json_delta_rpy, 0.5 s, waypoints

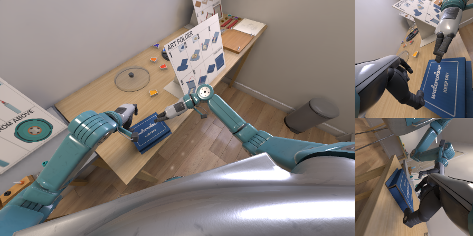R 433 -29 42, 27 56 -79, -38 81 45, 37, tips 16 11 113, 15 83 114, 6 43 74. L 424 88 87, 9 -2 -100, -94 32 -9, 37, tips 15 -11 114, 15 -83 114, 6 -43 74. Base. Camera 141 -18 526, 49 -14 -86, -27 -96 0

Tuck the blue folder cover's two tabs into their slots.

{"right": {"position": {"x": -27.8, "y": -37.0, "z": 46.6}, "rotation": {"roll": -3.3, "pitch": -1.3, "yaw": -0.4}, "thumb": {"thumb_x": 0.5, "thumb_y": 0.4, "thumb_z": 0.0}, "index": {"index_x": 0.0, "index_y": 0.1, "index_z": -0.1}, "middle": {"middle_x": -0.1, "middle_y": 0.0, "middle_z": 0.4}}, "left": {"position": {"x": -19.3, "y": 52.5, "z": 25.4}, "rotation": {"roll": -3.2, "pitch": -6.6, "yaw": -12.9}, "grip": 0.38, "thumb": {"thumb_x": 0.4, "thumb_y": -0.4, "thumb_z": 0.4}, "index": {"index_x": 0.0, "index_y": -0.1, "index_z": 0.0}, "middle": {"middle_x": 0.0, "middle_y": 0.0, "middle_z": -0.1}}, "base": {"forward": -0.1, "left": 0.1, "turn_left": 0.0}}
